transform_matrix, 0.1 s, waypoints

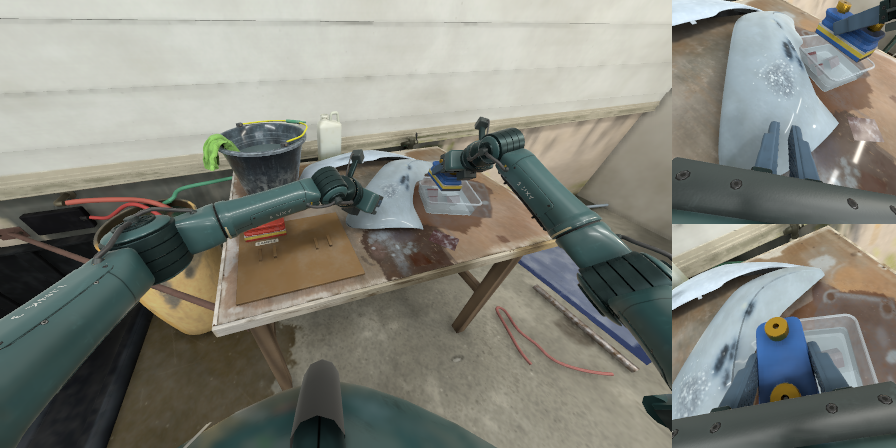R 712 -365 128, 77 1 -64, 0 -100 -1, 55. L 620 -136 88, 56 -60 -57, -73 -68 0, 12. Base. Camera 115 -5 435, 77 -4 -64, -5 -100 0
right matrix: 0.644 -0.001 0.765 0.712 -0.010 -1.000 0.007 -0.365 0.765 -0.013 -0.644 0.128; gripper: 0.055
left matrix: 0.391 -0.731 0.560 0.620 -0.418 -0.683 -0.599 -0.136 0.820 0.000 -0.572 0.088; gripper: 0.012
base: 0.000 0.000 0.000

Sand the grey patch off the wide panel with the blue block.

right matrix: 0.630 -0.139 0.764 0.735 -0.099 -0.990 -0.098 -0.404 0.771 -0.014 -0.637 0.116; gripper: 0.040
left matrix: 0.390 -0.733 0.557 0.620 -0.425 -0.680 -0.598 -0.136 0.817 -0.003 -0.576 0.088
base: -0.001 0.000 0.000
